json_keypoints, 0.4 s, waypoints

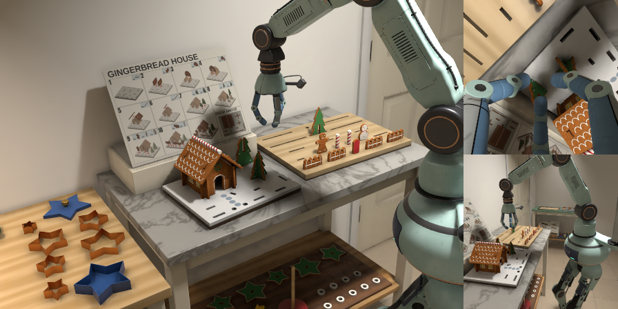R 455 -166 1038, -2 5 -100, 41 91 4, 29, tips 0 -23 146, 19 11 146, -19 11 147. Camera 101 1226 1628, 30 -85 -44, -95 -31 -5
{"arm": {"points": [457.7, -172.5, 1157.9, 445.4, -188.6, 1037.2, 465.4, -143.9, 1039.1], "thumb": [0.0, -23.0, 146.2], "index": [19.4, 11.0, 146.4], "middle": [-19.3, 11.1, 146.7]}}

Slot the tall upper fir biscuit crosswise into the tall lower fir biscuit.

{"arm": {"points": [422.8, -271.7, 1164.6, 401.6, -281.9, 1044.3, 442.8, -254.1, 1045.0], "thumb": [0.0, -23.2, 146.1], "index": [19.9, 11.1, 146.4], "middle": [-19.7, 11.0, 146.8]}}
